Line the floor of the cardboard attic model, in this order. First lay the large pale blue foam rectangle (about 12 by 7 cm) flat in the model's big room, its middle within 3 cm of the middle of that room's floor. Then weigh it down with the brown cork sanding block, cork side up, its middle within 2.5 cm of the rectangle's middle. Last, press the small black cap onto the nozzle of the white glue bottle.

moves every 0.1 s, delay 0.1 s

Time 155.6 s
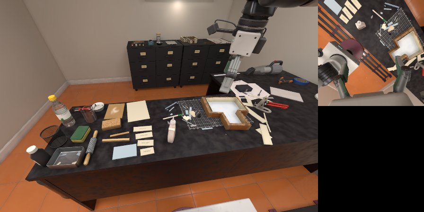C540 R558554348498600506545495589126e542500217

hold
B500505500
B500517500
B500532500
B500546500
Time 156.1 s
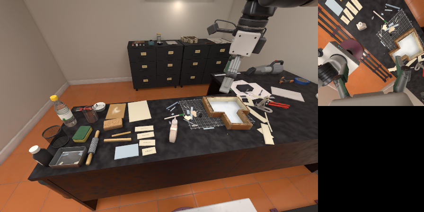C540 R558554348498600506545496589126e544500217

B500554500
B500557500
B500553500
B500543501
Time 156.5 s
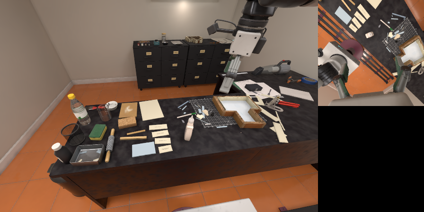C540 R558554348498600506545495589126e545500218

B500529501
B500512500
hold
hold
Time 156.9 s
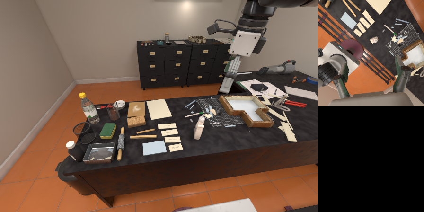C540 R558554348498600506545495589126e543499217

hold
hold
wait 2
R497503501500499501500
R493508502501498502497
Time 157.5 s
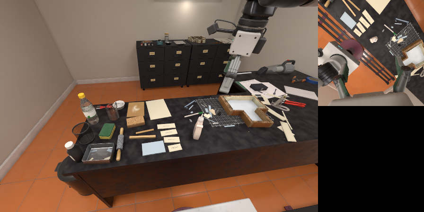C540 R558554348498600506545495589126e542500217

R488515504501497504500
R482521506502495505495
R475529508503493507500
R468535509503491510495
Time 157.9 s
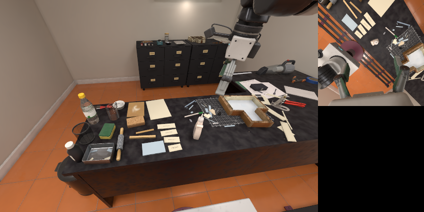C540 R555558349494600507543496590119e543499217

R463542509503490512500
R458546508503489513495
R455549506504488514500
R454550504504487515495
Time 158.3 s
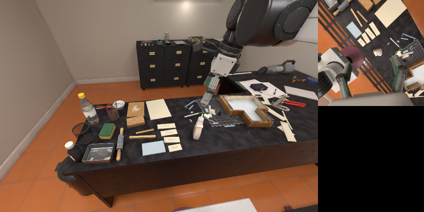C540 R543570352482598509533497594110e544499219

R454551502503487515500
R454551500502487515496
R455551497502487515500
R455552494501487515495
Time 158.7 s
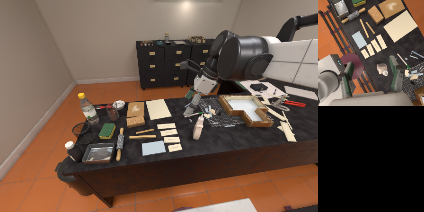C540 R528587353465593509520498598102e546497224

R456552492501487515500
R457553490500487515495
R459553488499487515500
R461552486499488515496
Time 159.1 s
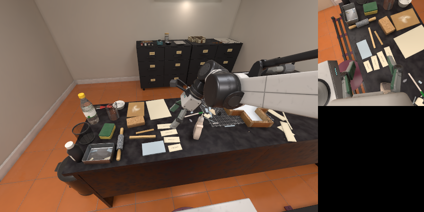C540 R513604351450586504505499600092e547495237

R464549484498488514500
R467545483498489512500
R473538484498490510500
R479531486499492509497
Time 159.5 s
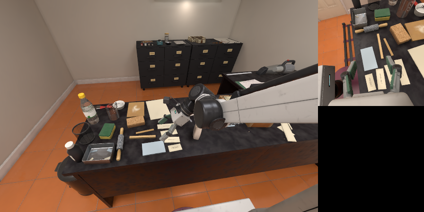C540 R501621346437577495492500600088e546495257

R485523489499494507500
R490517492499495505500
R494510495
hold
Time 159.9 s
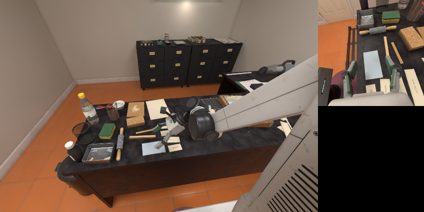C540 R495630342431571490485499599085e545496272

hold
hold
hold
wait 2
R498506500500500500497
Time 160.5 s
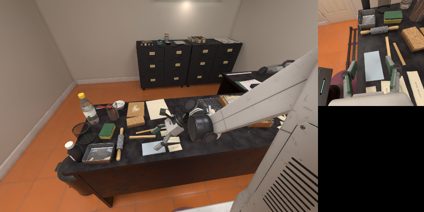C540 R494631342430571488483500599085e545497274

R495513500500500500495
R493524500
R492531499
R494533499
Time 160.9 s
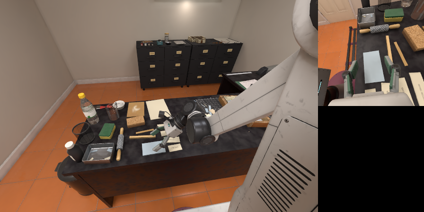C540 R493636341430571488483500599080e544498279

R496529500
R498521500
R499514500
hold
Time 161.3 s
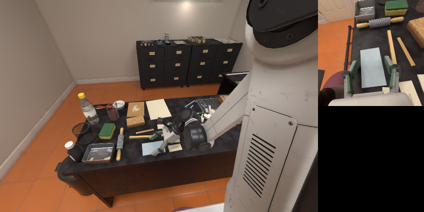C540 R491645341430570488483500599080e542502292

hold
R500501500
R500500500500500500483
hold
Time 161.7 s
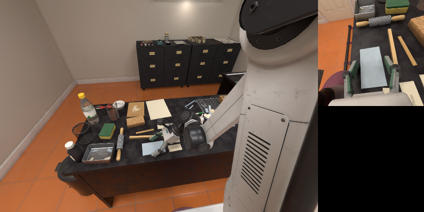C540 R491646341430571488483500599080e542503294

R500500500
hold
hold
hold
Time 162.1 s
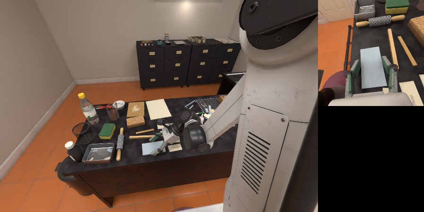C540 R491646341430571488483500599066e542503294

R500499500
R500494500
R500487500
R500475500
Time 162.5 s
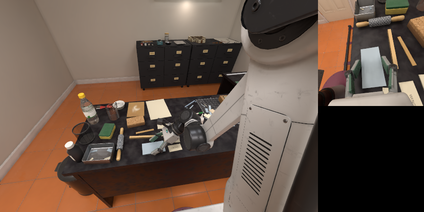C540 R491645341430571488483500599064e542503293

R500467500
R500467499
R500473499
R500484500
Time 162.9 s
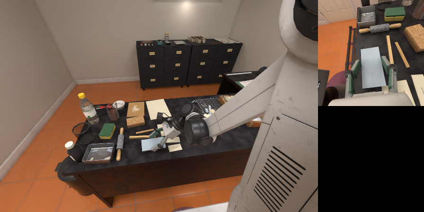C540 R491635341430571488483500599064e543499281

hold
hold
hold
hold
R501498504500502500500
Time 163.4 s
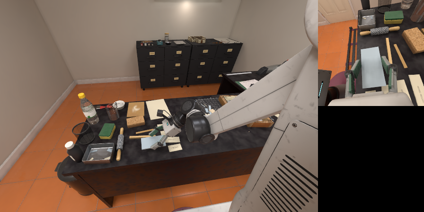C540 R491632341430571488483500599064e544497276

R503495509500503500500
R507492518500506500500
R511489526500508500500
R515485535500511500500
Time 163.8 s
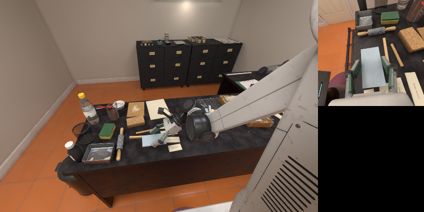C540 R493631345430571491487500599064e544497275

R520481542500513500500
R526477550500516500500
R531475555500518500500
R535474558500520500500
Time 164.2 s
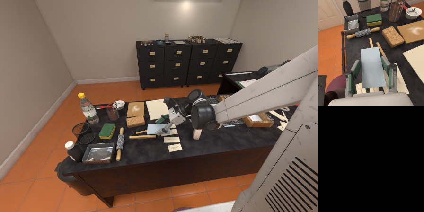C540 R500624359429571501502500600064e546497273

R538475557501520500500
R542476556501520500500
R545478555501520500500
R548480554500520500500
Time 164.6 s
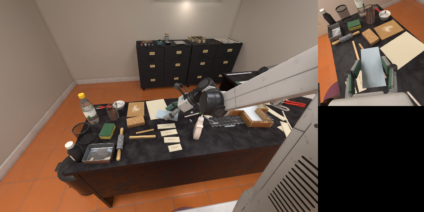C540 R512616377431571517524500597064e548496272

R551483552501520500500
R554485550501520499500
R556488548501520499500
R558490546500520499500
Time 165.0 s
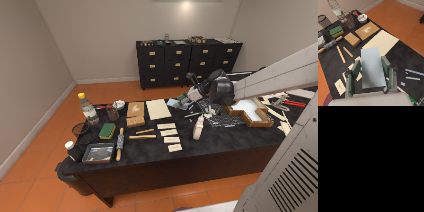C540 R529610394436571531544500590064e551497274

R560493544500520500500
R563495541500520500500
R564498539501520500500
R566501536501520499500
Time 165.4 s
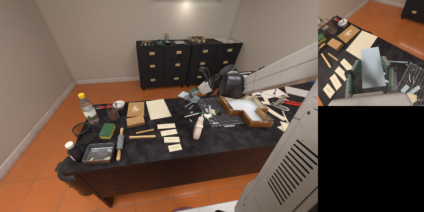C540 R549608408445571544563501578064e554498279

R567503534501519499500
R569506531500519499500
R570508528500519500500
R570510525500518500500
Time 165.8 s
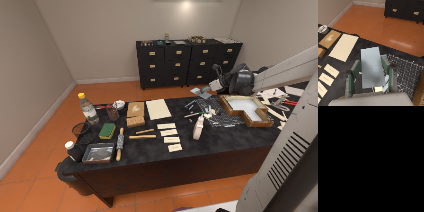C540 R571609419455571555578500563064e560501285

R571512522500518499500
R571514519500518499500
R572516517500518499500
R572517514500518499500
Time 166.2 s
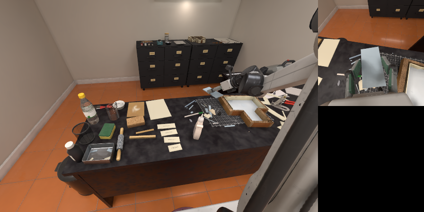C540 R594612426467571562589501546064e567504292

R572518511500517499500
R572519508500517499500
R572520506501517499500
R572521504500517500500
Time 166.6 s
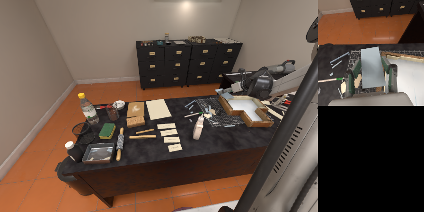C540 R617618430479571567596501529064e575508297

R571521502500516500500
R567520500500515500500
R561519498500514499500
R551516496500512499500
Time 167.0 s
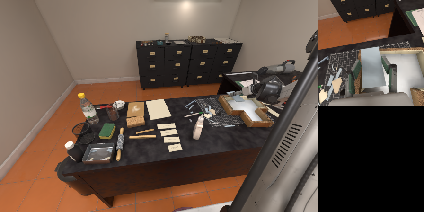C540 R640625430491571570599501511064e584514302

R542513496500510499500
R532510497500508499500
R522507498
R513504499500503500500
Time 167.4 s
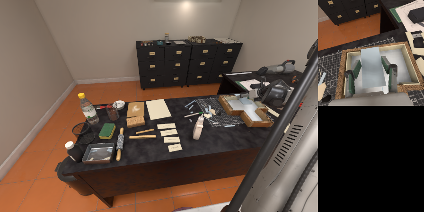C540 R654629429499571571600500501064e589518304

hold
hold
hold
hold
R500506499500501499500
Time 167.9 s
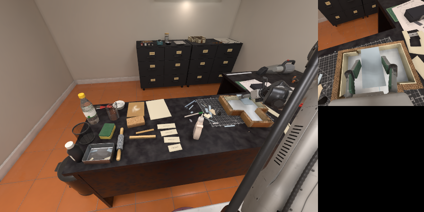C540 R656630429501571571600500499064e591519305

R500513498
R500522498500502500500
R501529498
R500531498
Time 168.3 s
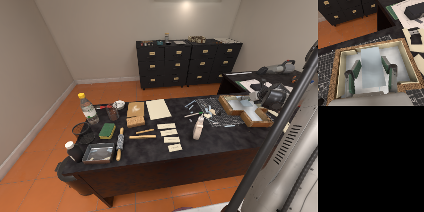C540 R656634429502570571600500497064e592520306

R500528499
R500521499
R500513500499500500519
R500507500
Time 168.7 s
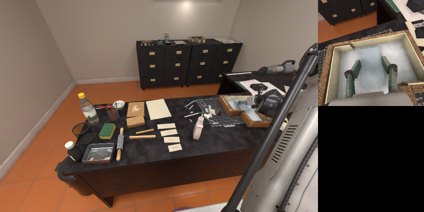C540 R656643428502570571600500497064e594524309

hold
R500501500500500500500
R500500500
hold
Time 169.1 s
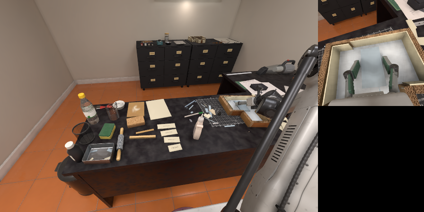C540 R656644428502571571600500497077e595525310

hold
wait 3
R500496500
R499492500
R496485501500499500500
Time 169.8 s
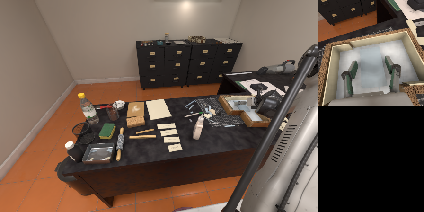C540 R656644428502571571600500497083e595525310

R492481503500498500500
R484476507500496500500
R476474510501494500500
R464472513501491500500
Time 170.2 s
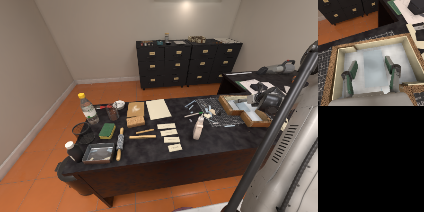C540 R653637429500571571600500500083e591521307

R455472516501489500500
R444474518502486500500
R437477518502484500500
R431481517502483501500
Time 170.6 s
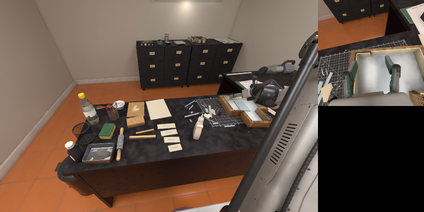C540 R641629434493570571599500510083e586517306

R428482516502482501500
R427483514502482501500
R426484511502482501500
R426485509502482501500
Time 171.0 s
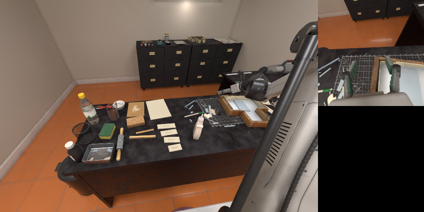C540 R618623439479569569596500529083e579514306

R425486506502482501500
R425486503502481501500
R425488501501481502500
R425489498501481502500
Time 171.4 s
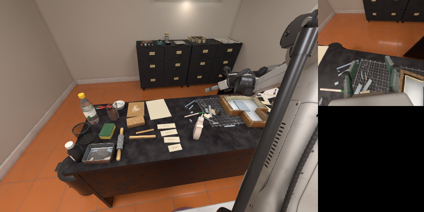C540 R593618442465567565588499548083e572512305

R424490495501481502500
R425492492502481502500
R425493489502480502500
R426495486501480502500
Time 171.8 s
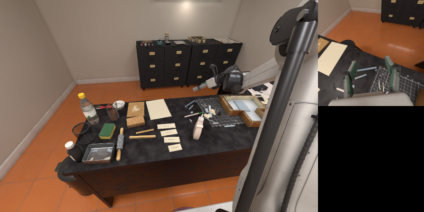C540 R568615441451566557576500565083e565510305

R425497483501480502500
R426499481501480502500
R427501478501480502500
R429502475501480502500
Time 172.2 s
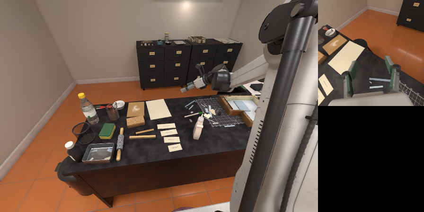C540 R544614436439564546560500580083e559509305

R430504473501480502500
R431506470500480502500
R432508467500479502500
R434510464500479502500
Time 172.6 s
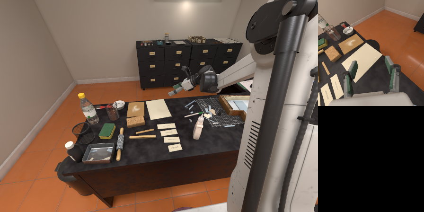C540 R520615428429563532540500591083e553509305

R435511461500479503500
R437513459500479503500
R440514457500479502500
R442516454500479502500
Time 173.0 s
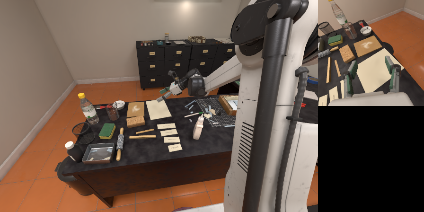C540 R499618415422561514518500598083e547509307

R445516452500478502503
R450516453499479502500
R456515456499481502500
R464514462499484502500
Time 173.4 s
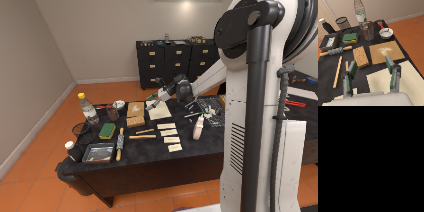C540 R480623400420559496494500600086e541511309

R471512468500487502500
R479509475500490501500
R485506482500493501500
R492503490
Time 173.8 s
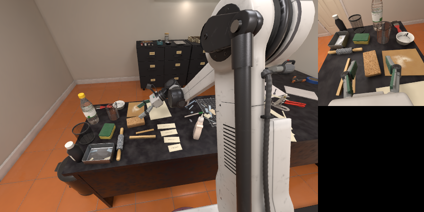C540 R469627389420558483479499598086e536512310

R496502495
R499501498499499500500
hold
hold
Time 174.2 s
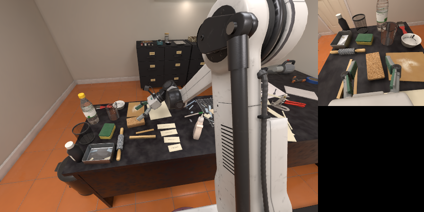C540 R467628386421557480475500597086e535513311

hold
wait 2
R497506501500500500497
R493513501500499500493
R489525502
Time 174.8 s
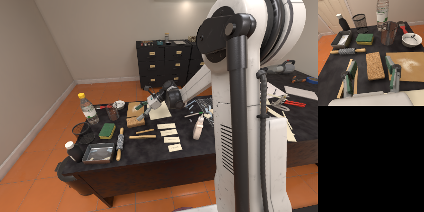C540 R467629386421557479475500597084e535513311

R488532501
R490535501500499500500
R493532500
R497524500
